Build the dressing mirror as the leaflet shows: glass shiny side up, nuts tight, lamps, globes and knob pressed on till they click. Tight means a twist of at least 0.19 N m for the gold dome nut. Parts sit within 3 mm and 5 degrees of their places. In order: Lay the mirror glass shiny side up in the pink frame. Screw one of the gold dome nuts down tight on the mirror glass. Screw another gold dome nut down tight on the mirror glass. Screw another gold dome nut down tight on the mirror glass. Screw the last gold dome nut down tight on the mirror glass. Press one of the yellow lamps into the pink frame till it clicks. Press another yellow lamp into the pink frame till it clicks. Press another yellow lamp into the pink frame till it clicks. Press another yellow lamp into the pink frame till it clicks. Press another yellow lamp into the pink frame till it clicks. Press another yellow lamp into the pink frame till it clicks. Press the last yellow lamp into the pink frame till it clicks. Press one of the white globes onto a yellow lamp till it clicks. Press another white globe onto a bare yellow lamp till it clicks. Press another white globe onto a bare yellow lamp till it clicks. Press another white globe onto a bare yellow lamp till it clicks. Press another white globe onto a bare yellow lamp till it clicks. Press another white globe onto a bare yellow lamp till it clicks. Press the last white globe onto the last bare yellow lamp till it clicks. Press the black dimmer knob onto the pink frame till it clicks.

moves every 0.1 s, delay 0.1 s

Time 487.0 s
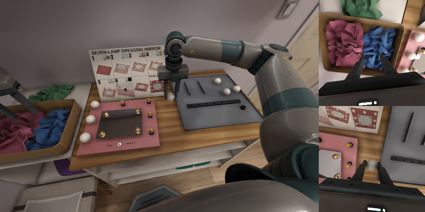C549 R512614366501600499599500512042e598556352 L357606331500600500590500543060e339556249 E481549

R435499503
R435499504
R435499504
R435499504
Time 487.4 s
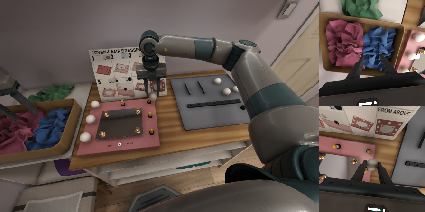C549 R489614367501600499599499512042e575555359 L357606331500600500590500543060e339556249 E481549

R435500504
R436501504
R439504504
R443506503
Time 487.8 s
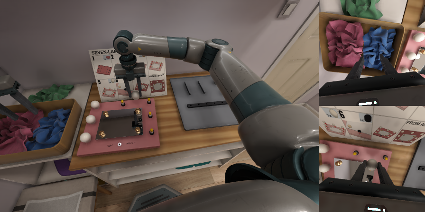C549 R465614369501600499599499512042e552555361 L357606330500600500590500543060e339556249 E481549

R453509503
R463511502
R477512502
R488510501
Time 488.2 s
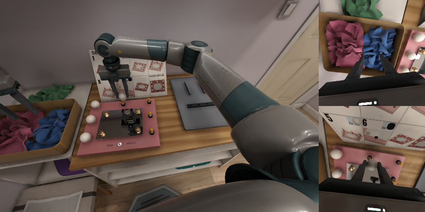C549 R449618370501600499599499512042e534556359 L357606330500600500590500543060e340556249 E481549

R496506500
R500502500
hold
hold
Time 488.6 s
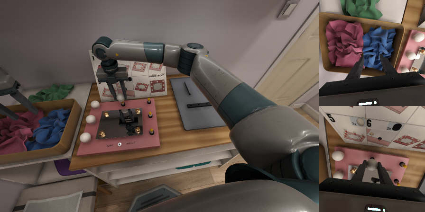C549 R447620371500600500599500512042e531557359 L357606331500600500590500543060e339556249 E481549

hold
hold
R502499499
R503499499
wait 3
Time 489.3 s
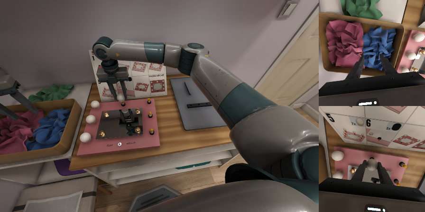C549 R447620371500600500599500512042e532557359 L357606330500600500590500543060e339556249 E481549

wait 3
R501505500
R501512500
R501517500
R501518500
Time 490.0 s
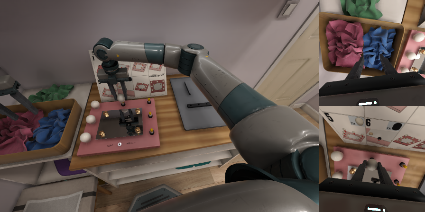C549 R447622371500600500599500512042e532558359 L357606331500600500590500543060e339556249 E481549

R502515499
R502512499
R501508499
R501508499
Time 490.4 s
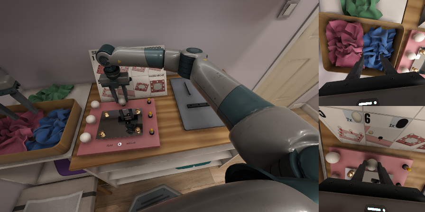C549 R447628371500600500599500512042e532562358 L357606330500600500590500543060e339556249 E481549

R501508499
R501507499
hold
hold
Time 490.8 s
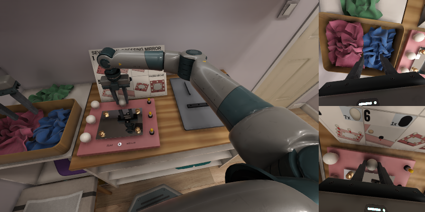C549 R447631371500600500599500512042e532563358 L357606331500600500590500543060e339556249 E481549

hold
R502500500
R502498500
R502497500
hold
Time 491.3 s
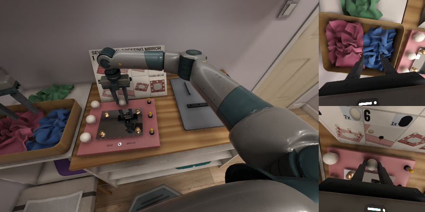C549 R447630371500600500599500512042e532563358 L357606331500600500590500543060e340556249 E481549

hold
R502497500501500500516
hold
hold
R501499499
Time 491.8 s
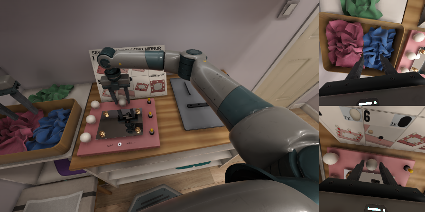C549 R447630371500600500599500512058e532563358 L357606330500600500590500543060e339556249 E481549

hold
hold
hold
R501491499
R503482499
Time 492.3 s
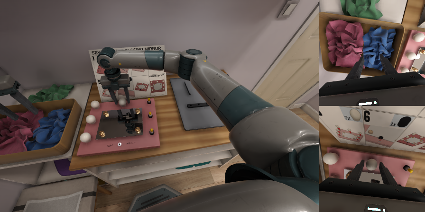C549 R447630371500600500599500512058e532563358 L357606330500600500590500543060e339556249 E481549

R511471501
R524466503
R541473507
R557485509
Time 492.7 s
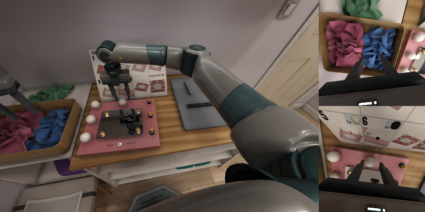C549 R451622371500600501599500512058e535558359 L357606330500600500590500543060e340556249 E481549

R565495511
R568498511
R568499511
R567499511
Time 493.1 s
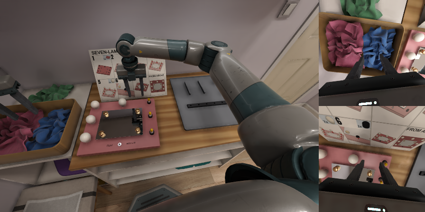C549 R471619375500600501599500512058e555557361 L357606330500600500590500543060e339556249 E481549

R567499511
R568500511
R568500510
R568500510
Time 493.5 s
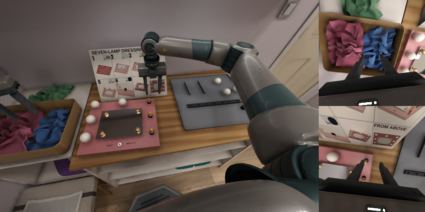C549 R494618379500600501599500512058e577557359 L357606330500600500590500543060e339556249 E481549

R568499511
R568499511
R567499511
R567499511
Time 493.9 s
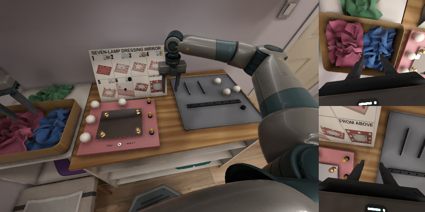C549 R518618383500600501599500512058e598557352 L357606330500600500590500543060e339556249 E481549

R567499511
R567499511
R567499511e540495473
R567499511e535494474
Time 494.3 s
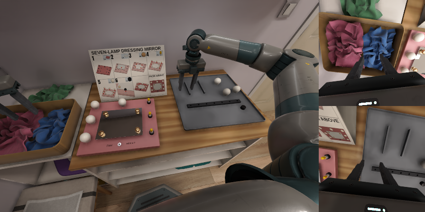C549 R541618387500600500599500512058e615557343 L357606331500600500590500543060e339556249 E481549

R568499511
R567499510
R568500510
R567500511
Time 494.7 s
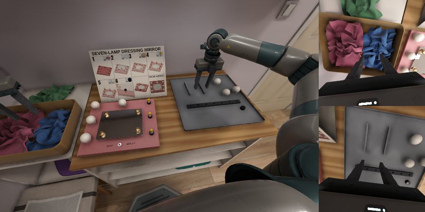C549 R565619391500600500599500512058e628556333 L357607331500600500590500543060e339557249 E481549

R567501511
R566503511
R563506510
R559509509
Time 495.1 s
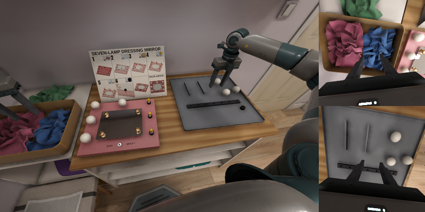C549 R588620395499600500599501512058e636555324 L357607331500600500590500543060e339557249 E481549

R549513507
R537516506
R523515503
R511512501
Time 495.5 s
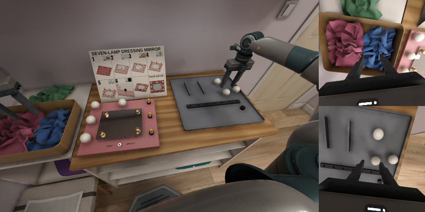C549 R606625398499600500599501512058e639556319 L357607331500600500590500543060e339557249 E481549

R504507500
hold
hold
hold
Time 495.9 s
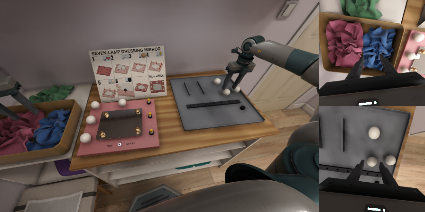C549 R610628399500600500599500512058e640557319 L357607331500600500590500543060e339557249 E481549

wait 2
R498499499
hold
R498498499
hold
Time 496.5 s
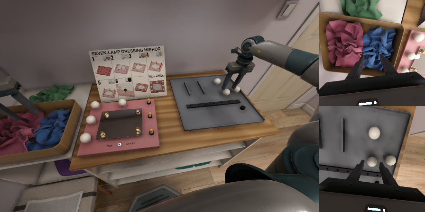C549 R609628399500600500599500512058e640557319 L357607331500600500590500543060e339557249 E481549

hold
hold
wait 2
R500505498e498508502 Le500505502
R501511498
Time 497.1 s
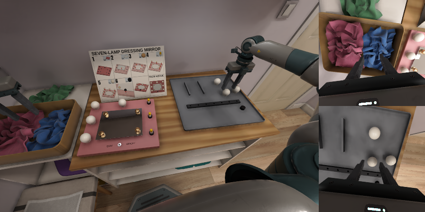C549 R609628399500600500599500512058e640557319 L357607331500600500590500543060e339557249 E481549

R502518498
R501520499
R500519499
R500513499
